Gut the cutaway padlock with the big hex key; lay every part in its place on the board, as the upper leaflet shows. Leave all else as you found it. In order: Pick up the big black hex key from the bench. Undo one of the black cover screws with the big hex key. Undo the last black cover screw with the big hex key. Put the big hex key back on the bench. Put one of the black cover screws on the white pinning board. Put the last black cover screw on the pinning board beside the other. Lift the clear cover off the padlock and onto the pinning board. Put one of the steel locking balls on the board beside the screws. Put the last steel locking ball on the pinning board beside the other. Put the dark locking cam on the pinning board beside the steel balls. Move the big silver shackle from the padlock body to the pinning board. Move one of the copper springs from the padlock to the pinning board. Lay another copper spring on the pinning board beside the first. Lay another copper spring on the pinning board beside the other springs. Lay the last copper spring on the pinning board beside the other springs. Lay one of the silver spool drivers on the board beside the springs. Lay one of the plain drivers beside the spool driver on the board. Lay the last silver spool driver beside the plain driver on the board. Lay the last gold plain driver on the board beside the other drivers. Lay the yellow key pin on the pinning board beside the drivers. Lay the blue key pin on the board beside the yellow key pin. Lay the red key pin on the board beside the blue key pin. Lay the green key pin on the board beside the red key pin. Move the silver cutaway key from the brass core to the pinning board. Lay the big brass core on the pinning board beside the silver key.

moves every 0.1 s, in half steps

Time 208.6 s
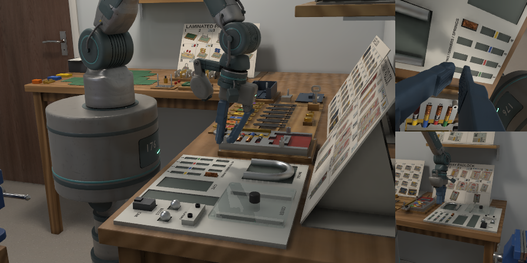C516 R513588525482598506407481532013e476452561

R557496595
R558498597503500503500
R554502592504500505500
R539520565
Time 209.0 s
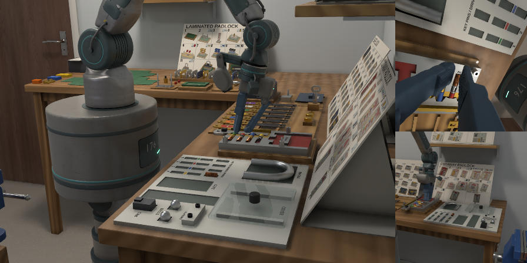C516 R525588545478597506408477532013e483453571

R520534535
R506526513
hold
hold
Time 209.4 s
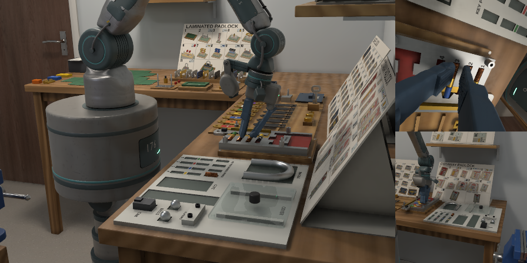C516 R528593549478597507408477532013e488456571

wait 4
R498498501
hold
hold
R497506499
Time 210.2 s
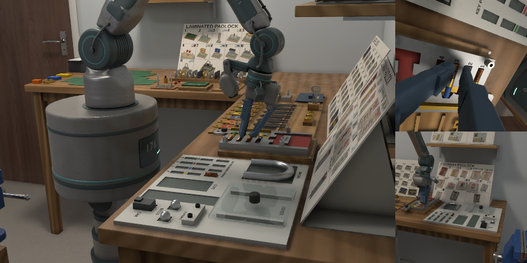C516 R528593549478597508408477532013e487456571

R497514497500502500500
R499514498
R502508499
R506502500
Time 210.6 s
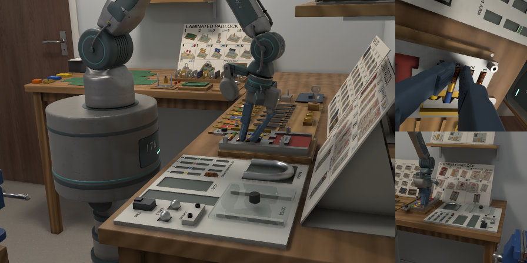C516 R528595549478597508408477532013e489457570

R508502497
R508502497
hold
hold
